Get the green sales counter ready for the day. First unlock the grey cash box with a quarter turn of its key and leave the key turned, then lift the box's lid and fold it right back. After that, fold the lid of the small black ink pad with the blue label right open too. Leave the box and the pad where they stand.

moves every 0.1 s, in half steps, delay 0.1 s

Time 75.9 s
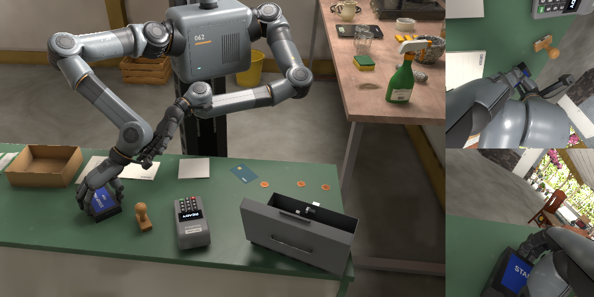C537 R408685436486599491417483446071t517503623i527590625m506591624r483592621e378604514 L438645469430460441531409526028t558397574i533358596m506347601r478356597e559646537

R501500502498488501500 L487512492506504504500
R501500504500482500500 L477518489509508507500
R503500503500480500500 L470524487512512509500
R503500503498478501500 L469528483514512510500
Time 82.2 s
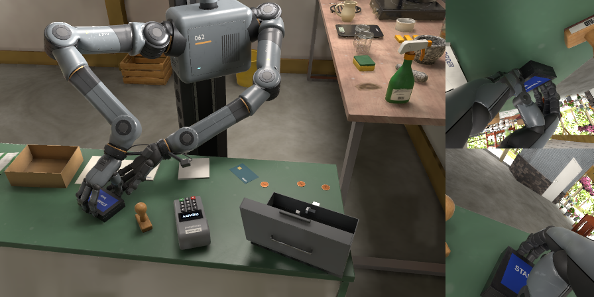C537 R409685437491599487439484423071t517503623i528590625m506591624r483592621e374599521 L418666450425460447550414494028t558397574i533357596m506347601r478356597e531645534

L495502493i500499499
L495502493i500498498m500500501
L495502493
R500500500 L500500500
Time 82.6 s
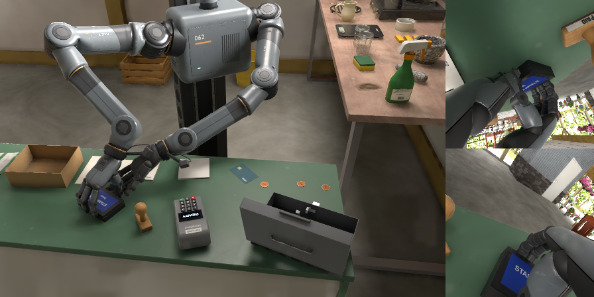C537 R409685437491599487439484423071t517503623i528590625m506591624r483592621e374599521 L418666449425460447550413494029t558397574i533357596m506347601r478356597e529644533

hold
L500502500i500497497
Li500498498
hold
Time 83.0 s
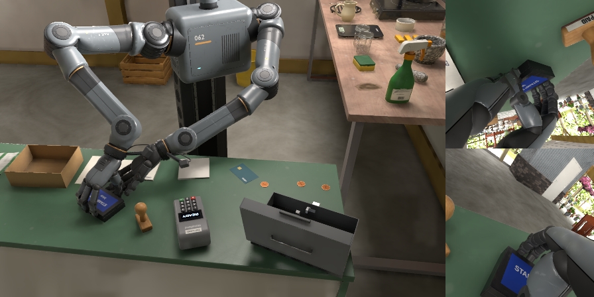C537 R409685437491599487439484423071t517503623i528590625m506591624r483592621e374599521 L418666449425460447550413494028t558397574i533357597m506347602r478356597e530644533

Li500501500
hold
R500506500 Li500499498
R500510500498500501500 L499498498i500497496
R500514500497500503500 Li500498497
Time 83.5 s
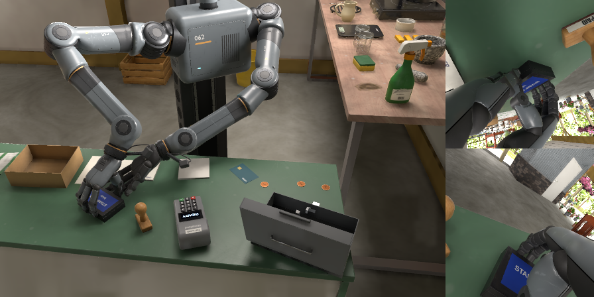C537 R409686437491599487439484423071t517503623i528590625m506591624r483592621e374599521 L418666449425460447550413494028t558397574i533358596m506347602r478356597e530644533

R500518500 L497498497i500498498
R500520500 L497496497
L498494494i500501502
R498520501 L500492494e504488492
